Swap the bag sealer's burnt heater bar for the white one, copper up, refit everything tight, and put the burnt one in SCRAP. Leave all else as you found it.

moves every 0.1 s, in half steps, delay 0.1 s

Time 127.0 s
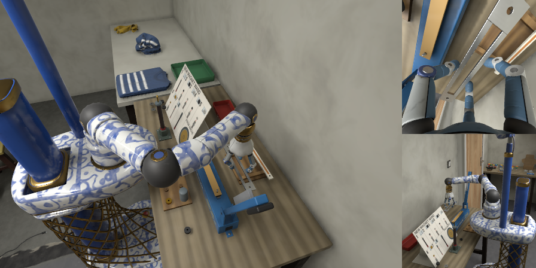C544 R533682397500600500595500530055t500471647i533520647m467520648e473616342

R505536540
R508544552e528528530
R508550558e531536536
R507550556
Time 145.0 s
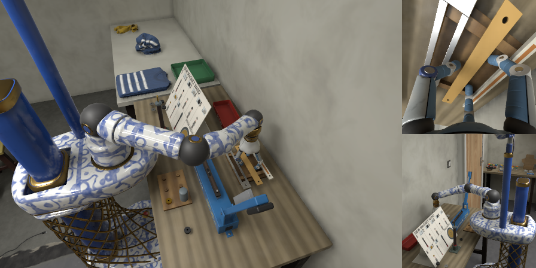C544 R549714426501600498596500529066t500473647i541524647m458524647e492633372

R498486500
R496470499e495490489
R484458492e493484477
R468452485e484476461
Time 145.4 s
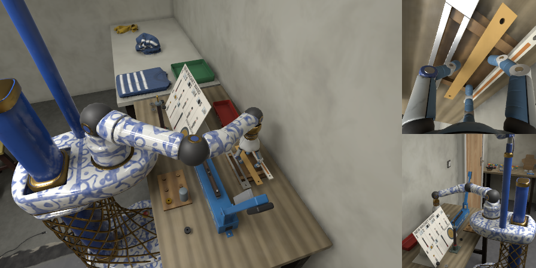C544 R548709426501600498596500529066t500473647i541524647m458525647e491632370

R446454474
R431460467502500501500
R421462463e461476429
R419462464
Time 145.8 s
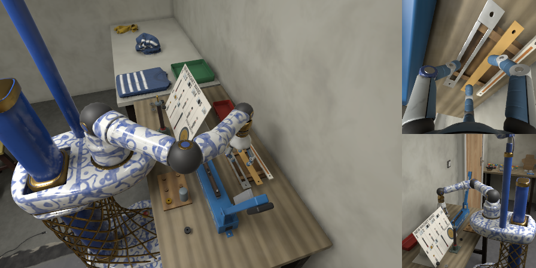C544 R535699420501600499596499529066t500473647i541524647m458525647e486625359

R419462464e454480437
R419464464501500504500
R424472465
R429484468e454486453
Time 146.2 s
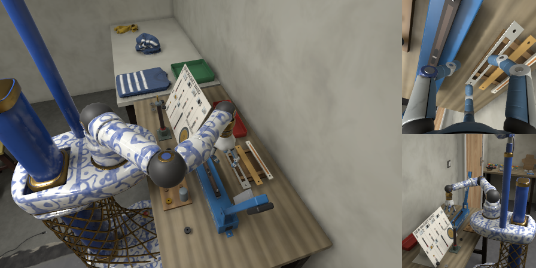C544 R518691412501600500596499529066t500473647i542524647m458525647e476620344

R438496472e460500462
R449504477e465506467
R463514482e474508475
R475518490500500502500e482504484
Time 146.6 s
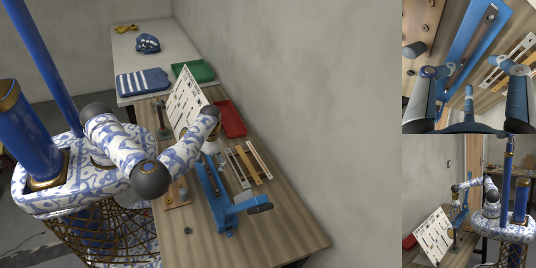C544 R505691406501600500596499529066t500473647i542524647m458525647e467619335

R488510495e492506494
R498502499e497500497
Re503498503
hold
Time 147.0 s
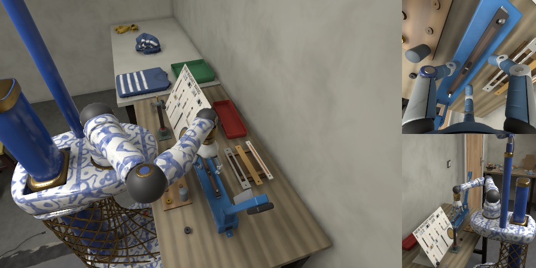C544 R503693405500600500596500529066t500473647i542524647m458525647e464620334

R500500500
R500510500
R498520500
R498524500
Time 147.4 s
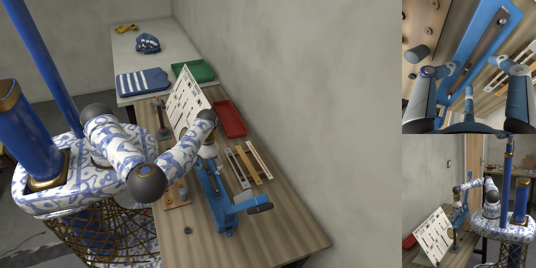C544 R503695405500600500596500529066t500473647i542524647m458525647e465620334

R498524499
R500522500
R500516500
R500508500
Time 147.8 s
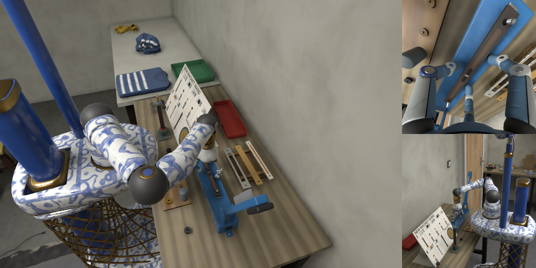C544 R502700405500600500596500529066t500473647i542524647m458525647e465623334

R500502500
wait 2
Rt500504501i495497500m504497500
hold
Rm504497501
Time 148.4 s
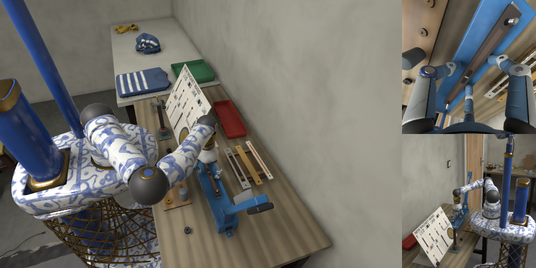C544 R502700405500600500596500529065t500474647i541524647m459524647e465623334

Rt500505500i496498500m504498500
Rt500505500i496498501m504498501
Rt500506499i496498500m504498500
Rt500506499i496497500m504498500
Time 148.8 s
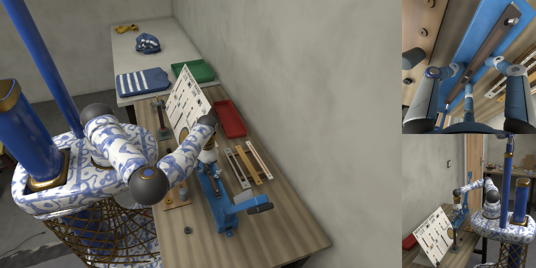C544 R502700405500600500596500529053t500480648i535521647m464521647e465623334

Ri495497500m504497500
Rm504497500
Rt500503499i496497500m504497500
Rt500505499i496497500m504497500
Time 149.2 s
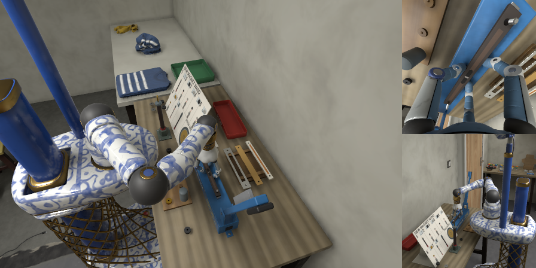C544 R502700405500600500596500529043t500485647i531518648m468519648e465623334

Rt500506498m504497500
Rt500507497m504497500
R500496500t500507496
R500490500t500507496e501502498
R500484500498500500500
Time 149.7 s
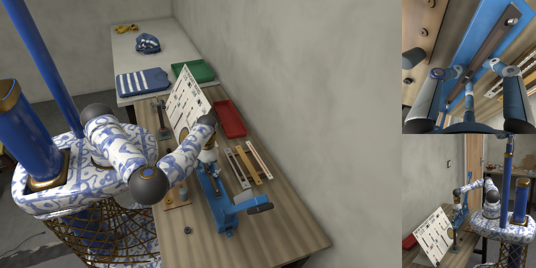C544 R502700405500600500596500529040t500487647i530519648m470519648e465623334

R500478500496500499500
R500474500
R500470500
R500472500
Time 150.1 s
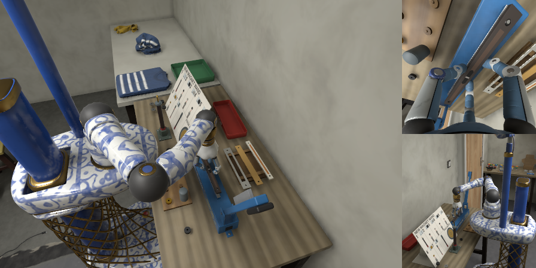C544 R502695405501600498596500529040t500487646i530519648m470519648e465620334

R500480502e497494497
R500488502
hold
hold
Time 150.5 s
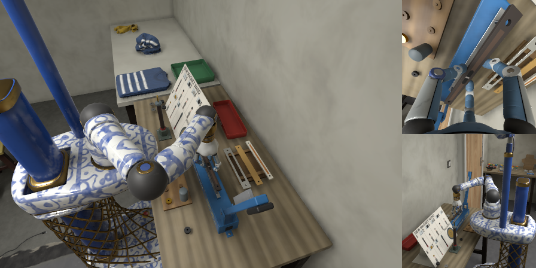C544 R502691405500600498596500529040t500487646i530519648m470519648e465618334

hold
R508488506
R518476514
R534472529501502498500
R549474540503502495500e534494531
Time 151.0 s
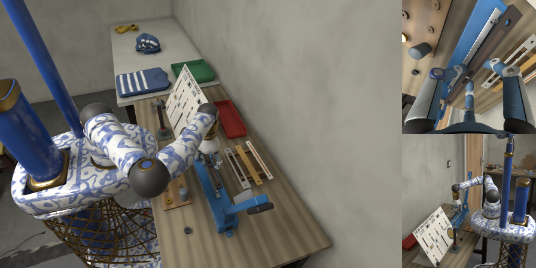C544 R504688406500600498596500529040t500487646i530519648m470519648e467617336

R559474550503502493500e546500547
R567470556503502493500e550494556
R570468561503502493500e549490560
R570470561503502493500e546486563
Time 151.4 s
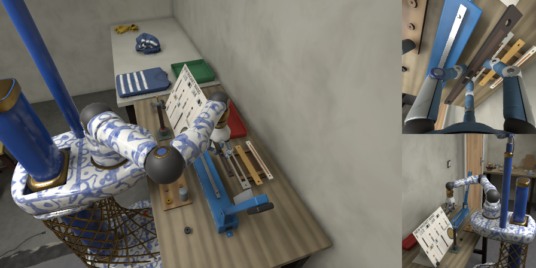C544 R517682417504600500596496527040t500487646i530519648m470519648e476615346

R565472567503502493500e542488564
R554474573502502491500e538492565
R536482584502502491500e535492568
R518490594504502491500e534496574
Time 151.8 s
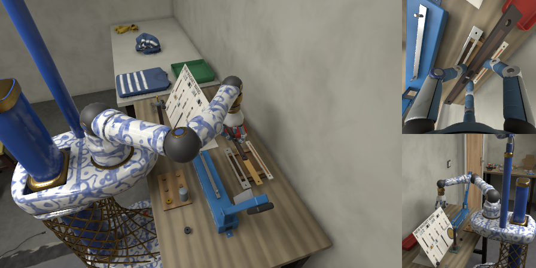C544 R531676432508600501596492526040t500487646i530519648m470519648e486613361

R511492598504502491500e530498575
R509492597503502493500e527500578
R507494589503502495500
R506496579503502493500
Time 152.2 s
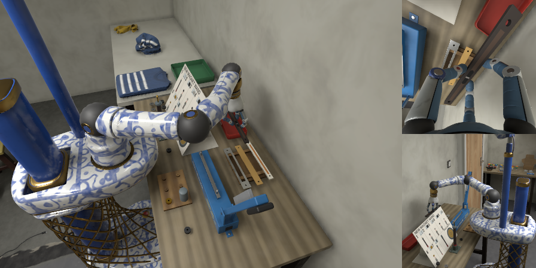C544 R535674453513599502596487524040t500487646i530519648m470519648e493612378

R505494565503502493500
R504494552503502495500
R503496528e503506522
R500498508
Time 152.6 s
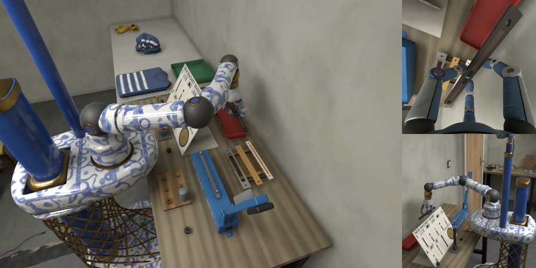C544 R536674468516599503596483522040t500487646i530519648m470519648e496611391

hold
hold
hold
Re492458502
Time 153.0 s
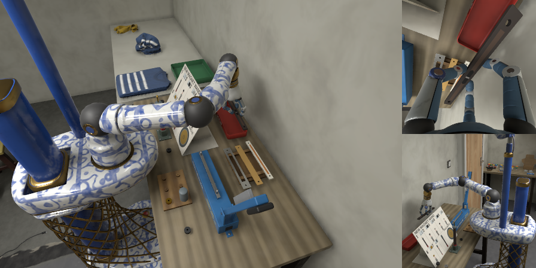C544 R536673469517599504596483522040t500487646i530519648m470519648e496612391

Re484418510
R498498500e478410520
Re472412527
Re469418534
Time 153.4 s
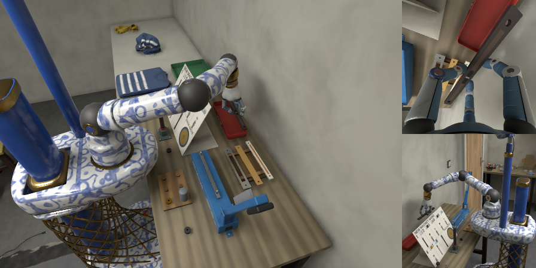C544 R536674470517598503596483522040t500487646i530519648m470519648e493598394

Re466426539
Re465434543
Re466444547
Re464452550
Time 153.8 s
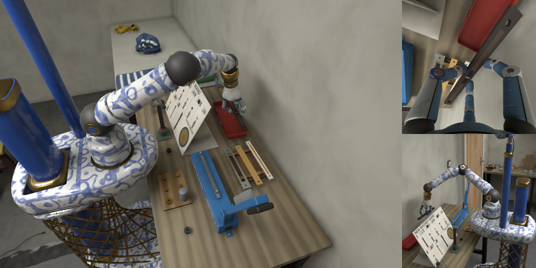C544 R536674469517598504596483522040t500487646i530519648m470519648e486582403

R498498500e464458550
R498498500500498500500e468466547
R500498500e480482529
Re494494510
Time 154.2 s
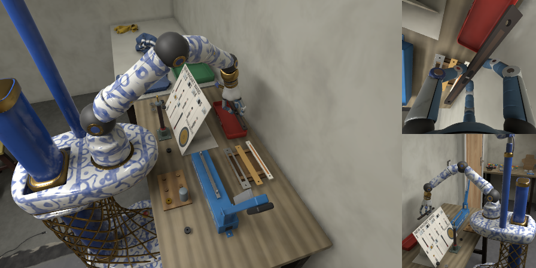C544 R536673470517598504596482522040t500487646i530519648m470519648e478572413

hold
hold
hold
B500503500
B500512500
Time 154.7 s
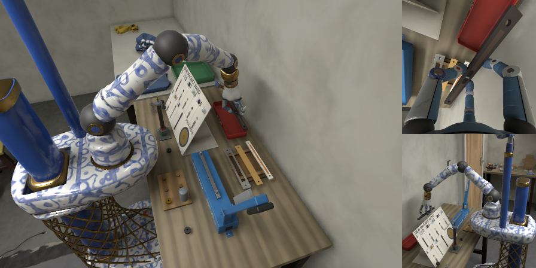C544 R536673469517598504596483522040t500487646i530519648m470519648e477572415

B500522500
B500528500
B500526501
B500516500
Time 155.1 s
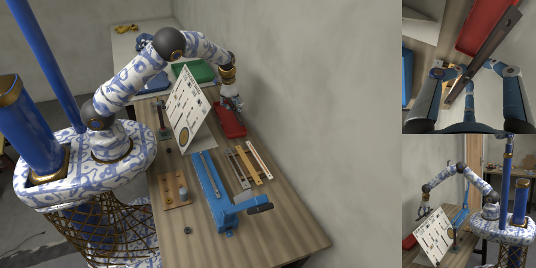C544 R534674478517598504596483522040t500487646i530519648m470519648e475572422

hold
hold
hold
hold
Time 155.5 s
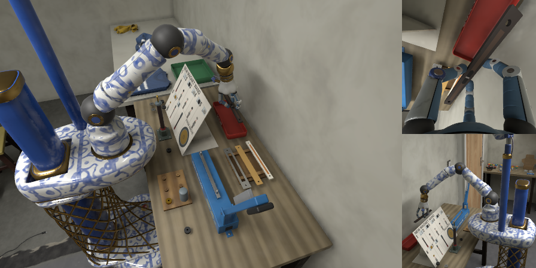C544 R533673481517598504596483522040t500487646i530519648m470519648e474572426

hold
hold
R500508510
R502518524
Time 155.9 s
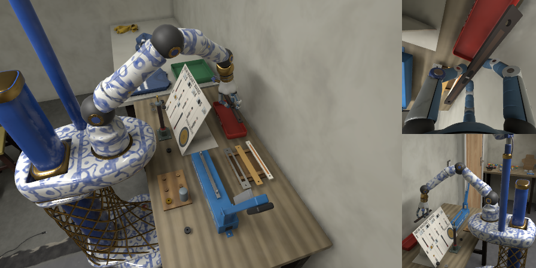C544 R533673481517598504596483522040t500487646i530519648m470519648e474572426

R504526534
R504534544
R505542554
R507548562
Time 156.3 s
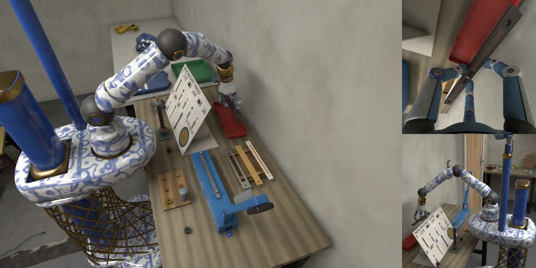C544 R533679488517599504596483522040t500487646i530519648m470519648e476577432

R507550564
R507548562
R505544556
R504540544
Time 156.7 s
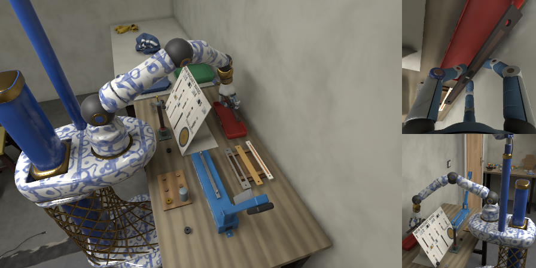C544 R535690502516599503596483522040t500487646i530519648m470519648e480590444

R503538530
R502532516
R499518506
hold
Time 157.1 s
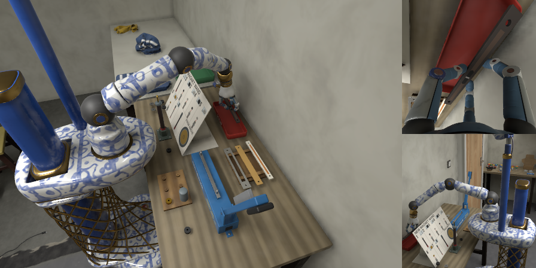C544 R536699510517599503596483523040t500487646i530519648m470519648e480599451

R500500500
hold
R500502500
R503512497502502500500
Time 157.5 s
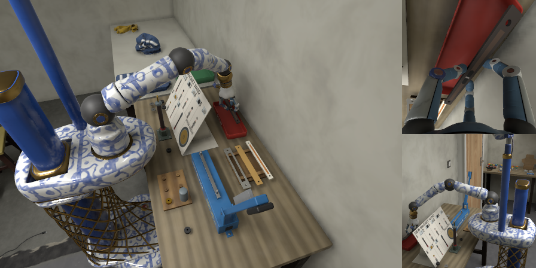C544 R536700510517598504596483523040t500487646i530519648m470519648e480600451

R507524496
R509534496
R506542499
R504544499
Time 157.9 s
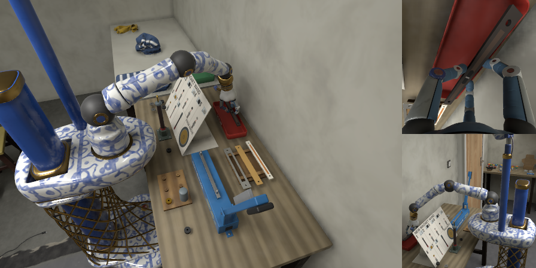C544 R537704509517598504596482522040t500487646i530519648m470519648e481603451

R500542500
R500532500e506526501
R500522500
R500512498
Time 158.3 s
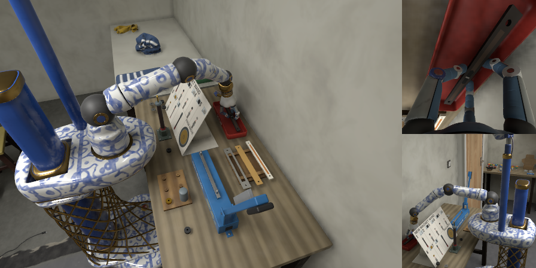C544 R537714509517598504596482522040t500487646i530519648m470519648e482610452

R500502500
hold
hold
Rt500497499i506503500m494503500
Ri507504501m493504501
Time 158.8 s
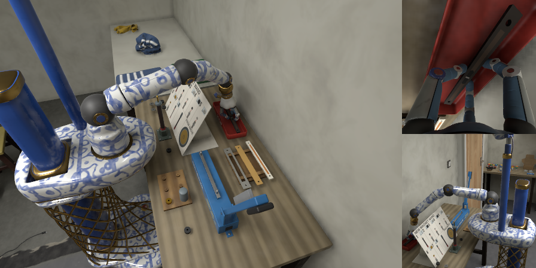C544 R537715509517598504596482522040t500487646i530519648m470519648e482611452

Rt500497499
Rt500496499i506503500m494503500
Rt500494501i503501499m497501499
Rt500494502i503500499m497500499
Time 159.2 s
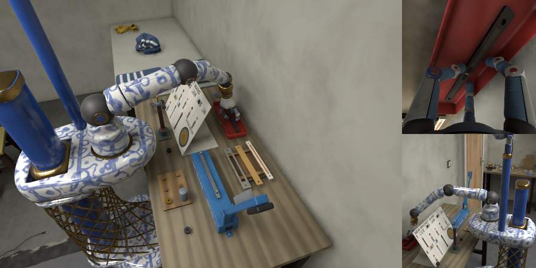C544 R537715509517598504596482522053t500484645i536523649m463523649e482611452

Ri503500499m497500499
Ri503501499m497501499
Ri503501499m497501499
Ri502501499m498501499
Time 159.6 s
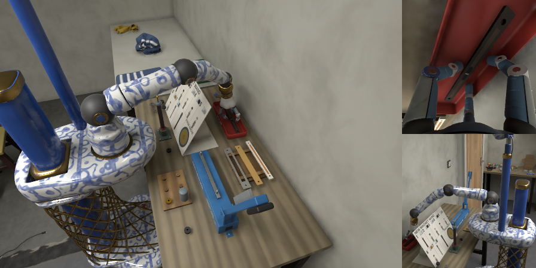C544 R537715509517598504596482522061t500478646i540524648m460524648e482611452

hold
hold
R500484500
R500466498
R503448493499498502500
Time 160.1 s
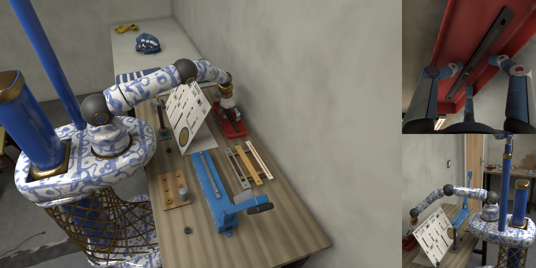C544 R537714509517598504596482522063t500478647i542525647m458524647e482610452

R506442482499498504500
R515458451499498506500
R525480422497498507500
R530494409497498507500
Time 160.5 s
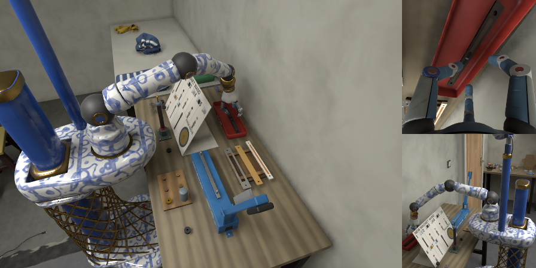C544 R539704504515599504596485523064t500478647i542525647m458524647e483602447

R529500405497498507500
R531500404e519496434
R531500404499498504500e517498432
R531500404497498507500
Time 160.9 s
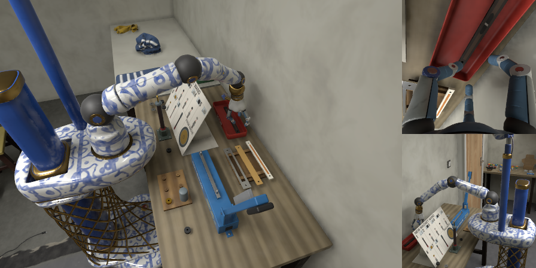C544 R545703483511599503596489524064t500478647i542525647m458524647e487600433

R529500407497498507500
R529500407497498507500
R529498405497498505500
R529498407499498504500
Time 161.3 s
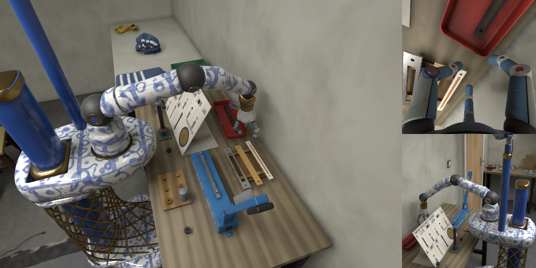C544 R552703462506600502596494526064t500478647i542525647m458524647e490600421

R530500409499498504500
R527500415497498505500
R523500425497498505500
R520500438499500504500e504522472
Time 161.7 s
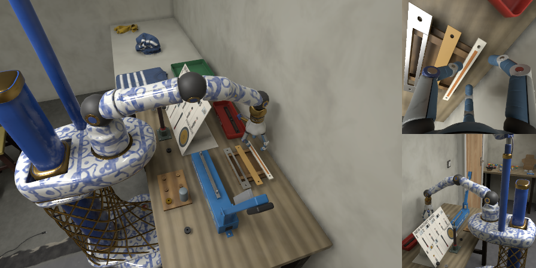C544 R558703442502600501596498528064t500478647i542525647m458524647e491603411

R515500451499500502500e504522474
R510500471e503512487
hold
hold
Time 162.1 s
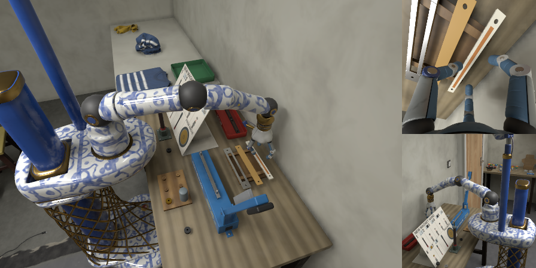C544 R562703431500600501596500529064t500478647i542525647m458524647e492607405

hold
hold
Re503512485
Re503526469
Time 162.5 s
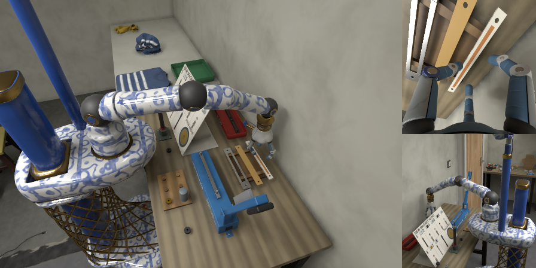C544 R562703431500600500596500529064t500478647i542525647m458524647e492607406

R500500498500500500500e501534463
R500500500e500538465
Re501542471
Re500544475
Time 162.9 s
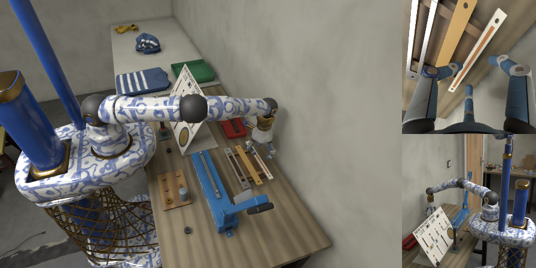C544 R562703431500600500596500529064t500478647i542525647m458525647e492614398

Re496548474
Re497550478
hold
hold
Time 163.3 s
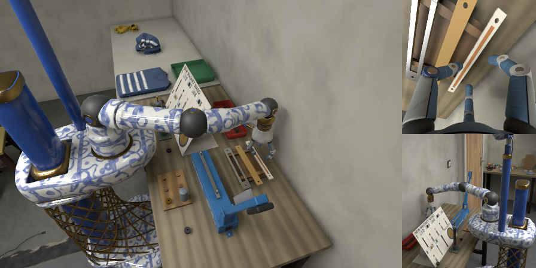C544 R562703431500600500596500529064t500478647i542525647m458525647e491624393

R500500500
R500500498
Re496552493
Re497566495
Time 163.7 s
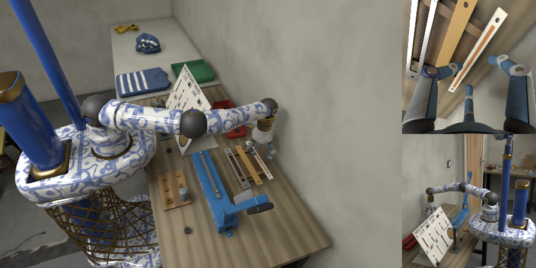C544 R562703431500600500596500529064t500478647i542525647m458525647e491625393

hold
hold
R498508500
R500516500
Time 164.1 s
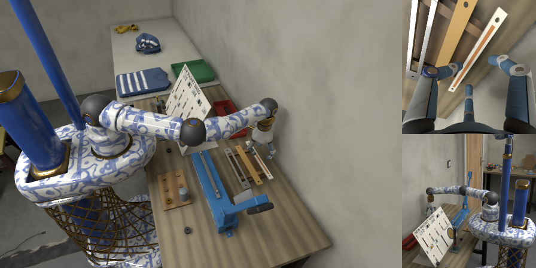C544 R562703431500600500596500529064t500478647i542525647m458525647e491633392

R500516500
hold
hold
hold
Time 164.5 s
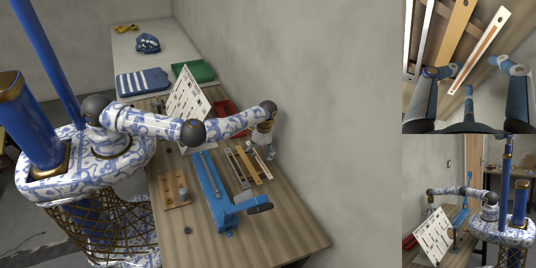C544 R562706431500600500596500529064t500478647i542525647m458525647e491634392

hold
R500508500
R500520500
R500526500
R500524500
